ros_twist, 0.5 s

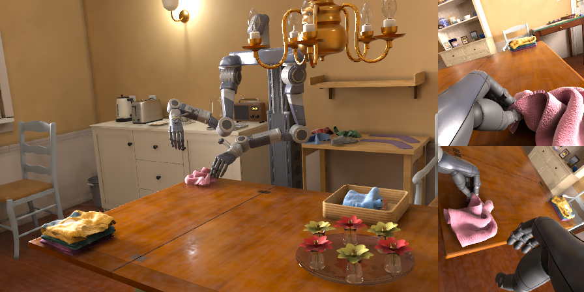R 475 -243 922, 6 7 -100, 64 77 9, 49, tips 15 15 125, 21 79 125, 4 79 126, -13 80 122, -27 82 110. L 494 -6 807, 53 -24 -81, -83 -35 -44, 0, tips 15 -40 125, 22 -54 127, 3 -50 125, -12 -47 122, -28 -49 109. Base. Camera 1998 1460 1362, -71 -67 -19, -67 74 -7

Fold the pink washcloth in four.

right_twist: {linear: {x: 0.000, y: 0.000, z: 0.000}, angular: {x: 0.00, y: 0.00, z: 0.00}}
right_gripper: {position: 0.049}
right_thumb: {thumb_x: 0.000, thumb_y: 0.000, thumb_z: 0.000}
right_index: {index_x: 0.000, index_y: 0.000, index_z: 0.000}
right_middle: {middle_x: 0.000, middle_y: 0.000, middle_z: 0.000}
right_ring: {ring_x: 0.000, ring_y: 0.000, ring_z: 0.000}
right_little: {little_x: 0.000, little_y: 0.000, little_z: 0.000}
left_twist: {linear: {x: 0.001, y: 0.026, z: 0.033}, angular: {x: 0.00, y: 0.00, z: 0.00}}
left_gripper: {position: 0.000}
left_thumb: {thumb_x: 0.000, thumb_y: 0.000, thumb_z: 0.000}
left_index: {index_x: 0.000, index_y: 0.000, index_z: 0.000}
left_middle: {middle_x: 0.000, middle_y: 0.000, middle_z: 0.000}
left_ring: {ring_x: 0.000, ring_y: 0.000, ring_z: 0.000}
left_little: {little_x: 0.000, little_y: 0.000, little_z: 0.000}
cmd_vel: {linear: {x: 0.000, y: 0.000}, angular: {z: 0.000}}
